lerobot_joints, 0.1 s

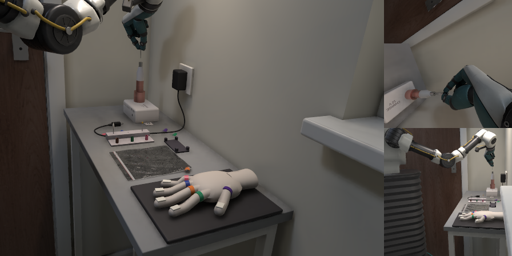R joints 60 2 69 39 -95 -79, 682 -141 226, 41 0 -91, 10 99 5, 0, tips 15 38 124, 16 55 126, 6 44 70, -10 40 62, -21 39 56. Torso joints 330. Base. Camera -149 -781 345, 83 44 -34, 49 -87 9
{"j1.pos": 59.8, "j2.pos": 1.8, "j3.pos": 68.5, "j4.pos": 38.7, "j5.pos": -95.3, "j6.pos": -78.7, "grip.pos": 0, "thumb_x.pos": 15.0, "thumb_y.pos": 37.6, "thumb_z.pos": 124.3, "index_x.pos": 16.2, "index_y.pos": 54.9, "index_z.pos": 125.5, "middle_x.pos": 6.5, "middle_y.pos": 43.9, "middle_z.pos": 70.3, "ring_x.pos": -9.8, "ring_y.pos": 40.4, "ring_z.pos": 62.4, "little_x.pos": -21.1, "little_y.pos": 39.4, "little_z.pos": 56.2, "t1.pos": 330.1, "forward.pos": 0.0, "left.pos": 0.0, "turn_left.pos": 0.0}

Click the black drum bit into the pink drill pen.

{"j1.pos": 60.4, "j2.pos": 1.2, "j3.pos": 66.0, "j4.pos": 38.0, "j5.pos": -93.4, "j6.pos": -79.8, "grip.pos": 0, "thumb_x.pos": 15.2, "thumb_y.pos": 41.3, "thumb_z.pos": 123.3, "index_x.pos": 17.1, "index_y.pos": 51.6, "index_z.pos": 124.4, "middle_x.pos": 6.5, "middle_y.pos": 43.9, "middle_z.pos": 68.2, "ring_x.pos": -9.9, "ring_y.pos": 41.2, "ring_z.pos": 61.0, "little_x.pos": -20.6, "little_y.pos": 40.1, "little_z.pos": 55.8, "t1.pos": 330.0, "forward.pos": 0.0, "left.pos": -0.1, "turn_left.pos": 0.0}
